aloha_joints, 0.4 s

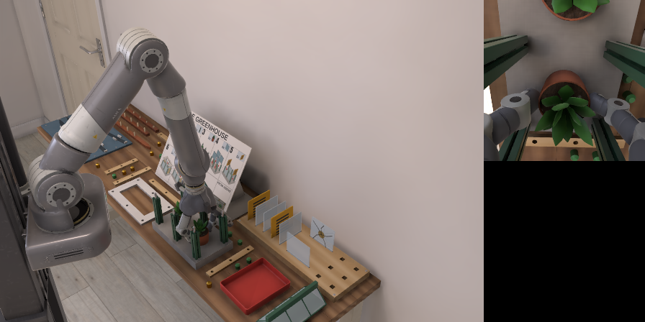R joints -12 38 6 131 -21 12 8, 430 116 889, 2 1 -100, 92 40 2, 50, tips 0 -38 175, 30 99 175, 0 35 177, -30 99 175. Torso joints 876. Camera 222 -1130 2026, 23 79 -57, 96 -29 -2
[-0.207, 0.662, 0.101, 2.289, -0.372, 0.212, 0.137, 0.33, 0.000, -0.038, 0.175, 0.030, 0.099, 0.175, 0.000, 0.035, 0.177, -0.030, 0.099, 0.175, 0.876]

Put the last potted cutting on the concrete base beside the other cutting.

[-0.205, 0.654, 0.103, 2.293, -0.372, 0.215, 0.135, 0.36, 0.000, -0.041, 0.176, 0.030, 0.099, 0.175, 0.000, 0.038, 0.178, -0.030, 0.099, 0.175, 0.876]
